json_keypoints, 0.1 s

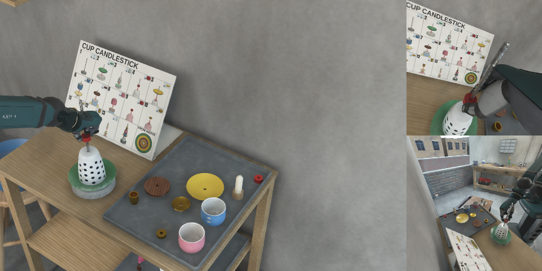R 455 366 203, -9 33 -94, 96 27 0, 11, tips 16 29 125, 15 65 125, 6 45 62. Base. Camera 332 -766 1121, 31 70 -64, 92 -38 3
{"arm": {"points": [465.4, 327.0, 316.3, 440.2, 362.0, 203.3, 469.9, 370.3, 203.4], "thumb": [16.2, 29.0, 124.6], "index": [15.2, 64.8, 125.3], "middle": [6.2, 44.9, 62.3]}, "base": [0.0, 0.0, 0.000]}

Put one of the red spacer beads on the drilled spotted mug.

{"arm": {"points": [464.9, 327.1, 281.0, 444.9, 363.7, 168.0, 464.2, 369.1, 168.1], "thumb": [17.4, 40.1, 122.0], "index": [17.3, 53.6, 122.2], "middle": [6.2, 45.0, 62.3]}}
